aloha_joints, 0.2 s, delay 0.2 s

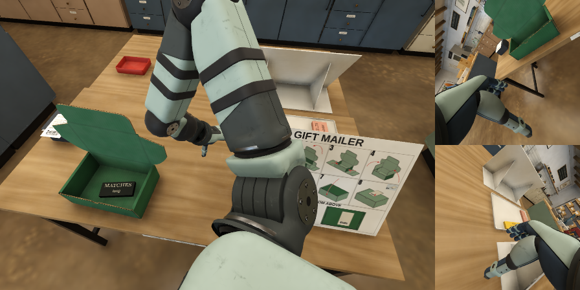R joints 141 27 6 135 63 -11 96, 280 -408 131, -3 -2 -100, -44 -90 3, 79, tips 13 -7 104, 18 85 105, 3 85 106, -10 86 103. L joints 140 57 32 139 30 20 -61, 416 182 162, 10 3 -99, -81 59 -7, 81, tips 13 11 103, 18 -89 104, 3 -89 105, -10 -90 102. Torso joints 721. Base. Head -61 53. Camera 89 -65 666, 29 -53 -80, -88 -48 0
[2.437, 0.987, 0.556, 2.426, 0.529, 0.345, -1.062, 1.00, 0.013, 0.011, 0.103, 0.018, -0.089, 0.104, 0.003, -0.089, 0.105, -0.010, -0.090, 0.102, 2.461, 0.476, 0.100, 2.364, 1.104, -0.184, 1.672, 0.99, 0.013, -0.007, 0.104, 0.018, 0.085, 0.105, 0.003, 0.085, 0.106, -0.010, 0.086, 0.103, 0.721, 0.000, 0.000, 0.000, -1.071, 0.928]

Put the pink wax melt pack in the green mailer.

[2.437, 0.987, 0.556, 2.425, 0.530, 0.345, -1.062, 1.00, 0.013, 0.011, 0.104, 0.018, -0.089, 0.104, 0.003, -0.090, 0.105, -0.010, -0.090, 0.102, 2.587, 0.689, -0.220, 2.205, 1.121, -0.145, 1.495, 0.99, 0.013, -0.007, 0.105, 0.018, 0.085, 0.105, 0.003, 0.084, 0.106, -0.010, 0.085, 0.103, 0.721, 0.000, 0.000, 0.000, -1.070, 0.928]
